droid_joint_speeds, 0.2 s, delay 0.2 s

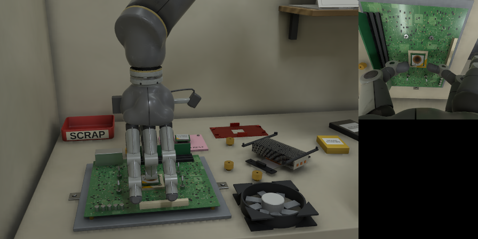R joints -13 41 6 97 -19 49 -121, 608 173 55, 0 0 -100, -64 77 0, 40, tips 0 -33 158, 30 125 157, 0 30 160, -30 124 157. Torso joints 765. Base. Camera 202 707 398, 50 -80 -34, -85 -53 0

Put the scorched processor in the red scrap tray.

[0.00, 0.08, 0.00, 0.00, 0.01, -0.10, 0.04, 0.74, 0.000, 0.000, 0.000, 0.000, 0.000, 0.000, 0.000, 0.000, 0.000, 0.000, 0.000, 0.000, 0.000, 0.000, 0.000, 0.00]
